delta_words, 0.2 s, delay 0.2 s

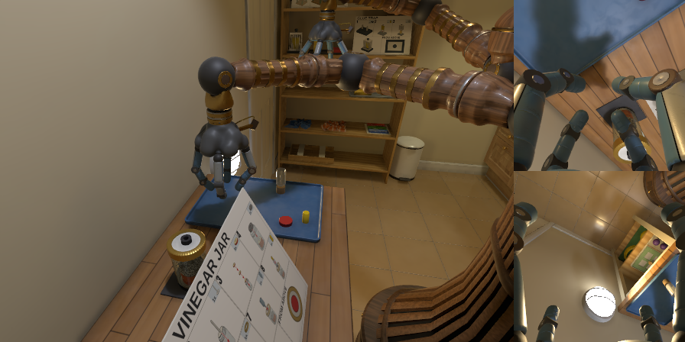R 273 226 1263, 0 100 0, -50 0 -87, 195, tips 0 -110 179, 109 0 179, 0 109 179, -109 0 179. L -94 411 648, -1 100 0, 100 1 -5, 53, tips 0 36 178, 38 0 178, 0 -36 178, -38 0 178. Base. Camera 586, -1 50 87, 100 2 0

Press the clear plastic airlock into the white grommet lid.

R right 0t500500500m500500500r500500500 L right 62 down 10 away 82 ccw 8 close 13t500493498i490500497m500510497r510500497 B500500500
